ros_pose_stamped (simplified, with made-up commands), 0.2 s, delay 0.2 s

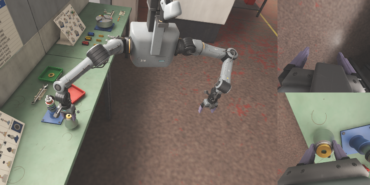R 385 -576 999, 0 0 -100, -26 -97 0, 56. L 297 445 917, 0 0 -100, 0 -100 0, 94. Base. Camera 1147 -259 2043, -68 12 -72, 9 99 8
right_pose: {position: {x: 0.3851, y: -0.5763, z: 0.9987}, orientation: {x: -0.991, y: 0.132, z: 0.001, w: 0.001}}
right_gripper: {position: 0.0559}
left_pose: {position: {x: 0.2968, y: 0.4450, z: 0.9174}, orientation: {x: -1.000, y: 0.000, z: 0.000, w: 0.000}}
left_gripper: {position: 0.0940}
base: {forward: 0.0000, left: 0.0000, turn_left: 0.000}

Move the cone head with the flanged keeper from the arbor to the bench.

right_pose: {position: {x: 0.3844, y: -0.5774, z: 0.9822}, orientation: {x: -0.991, y: 0.132, z: 0.001, w: 0.001}}
right_gripper: {position: 0.0459}
left_pose: {position: {x: 0.2976, y: 0.4439, z: 0.9172}, orientation: {x: -1.000, y: 0.000, z: 0.000, w: 0.000}}
base: {forward: 0.0000, left: -0.0001, turn_left: 0.000}
